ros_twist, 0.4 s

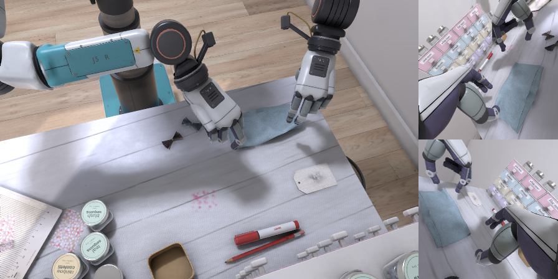R 521 151 826, 12 6 -99, 85 51 13, 60, tips 15 10 122, 24 86 123, 6 84 122, -9 31 77, -18 32 70. L 504 330 817, 12 -6 -99, -85 51 -14, 42, tips 16 -18 122, 24 -74 123, 6 -75 122, -9 -31 77, -18 -32 69. Camera 823 -4 1405, -45 18 -88, 30 95 5

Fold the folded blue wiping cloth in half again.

right_twist: {linear: {x: 0.010, y: -0.026, z: 0.015}, angular: {x: -0.07, y: 0.11, z: 0.04}}
right_gripper: {position: 0.064}
right_thumb: {thumb_x: 0.000, thumb_y: 0.008, thumb_z: 0.000}
right_index: {index_x: 0.000, index_y: -0.005, index_z: -0.002}
right_middle: {middle_x: 0.000, middle_y: -0.003, middle_z: 0.000}
right_ring: {ring_x: 0.002, ring_y: 0.000, ring_z: 0.001}
right_little: {little_x: 0.000, little_y: 0.000, little_z: 0.000}
left_twist: {linear: {x: 0.005, y: -0.003, z: 0.013}, angular: {x: 0.08, y: 0.14, z: -0.10}}
left_gripper: {position: 0.047}
left_thumb: {thumb_x: 0.001, thumb_y: -0.006, thumb_z: 0.000}
left_index: {index_x: 0.000, index_y: 0.000, index_z: 0.000}
left_middle: {middle_x: 0.000, middle_y: 0.000, middle_z: 0.000}
left_ring: {ring_x: 0.000, ring_y: 0.000, ring_z: 0.000}
left_little: {little_x: 0.000, little_y: 0.000, little_z: 0.000}
